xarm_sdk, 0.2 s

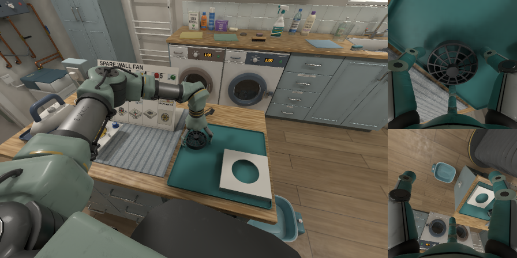R 369 -371 338, 0 0 -100, 0 100 0, 142, tips 0 -82 147, 71 41 147, -71 41 147. L 552 202 20, 0 0 -100, 1 -100 0, 114, tips 0 65 147, 56 -32 147, -56 -33 146. Base. Head 22 45. Camera 101 29 569, 65 27 -71, 38 -93 0
right.set_servo_cartesian([368.6, -370.5, 338.5, 179.9, -0.2, 180.0])
right.set_gripper_position(850)
right.move_thumb(0.0, -81.8, 146.7)
right.move_index(70.7, 40.8, 146.7)
right.move_middle(-70.7, 40.8, 146.7)
left.set_servo_cartesian([551.9, 202.3, 20.1, -180.0, -0.2, 0.6])
left.set_gripper_position(683)
left.move_thumb(0.0, 65.2, 147.0)
left.move_index(56.1, -32.3, 147.0)
left.move_middle(-56.4, -32.8, 146.5)
base.move(0.0, 0.0, 0.0)
head.move(22.0, 45.1)

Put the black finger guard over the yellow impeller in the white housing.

left.set_servo_cartesian([551.9, 202.2, 20.0, -180.0, -0.2, 0.6])
left.set_gripper_position(622)
left.move_thumb(0.0, 58.2, 147.0)
left.move_index(53.1, -30.3, 147.0)
left.move_middle(-51.4, -29.8, 146.5)
